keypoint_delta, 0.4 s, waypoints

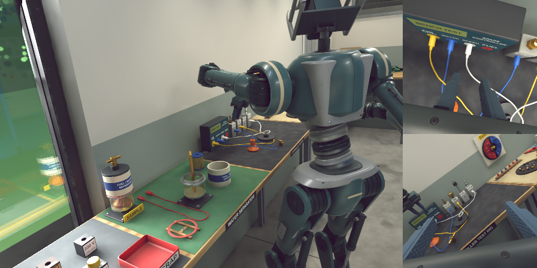R 636 379 1380, -58 7 81, 78 34 53, 110. L 141 408 1493, -28 94 19, 56 0 83, 32. Base. Camera 567, -3 31 95, 100 10 0

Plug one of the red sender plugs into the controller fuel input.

R500500500 L410476371502501498501500498
